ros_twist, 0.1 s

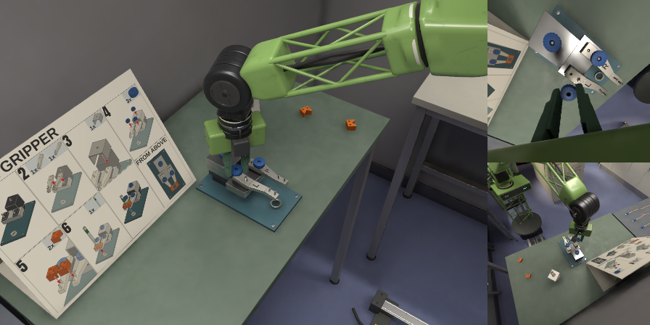R 1081 67 114, 0 0 -100, -79 -61 0, 25. Base. Camera 821 670 844, 26 -63 -73, -93 -36 -1

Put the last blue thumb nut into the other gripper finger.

twist: {linear: {x: -0.031, y: -0.032, z: -0.056}, angular: {x: 0.01, y: -0.03, z: 0.69}}
gripper: {position: 0.000}
cmd_vel: {linear: {x: 0.000, y: 0.000}, angular: {z: 0.00}}
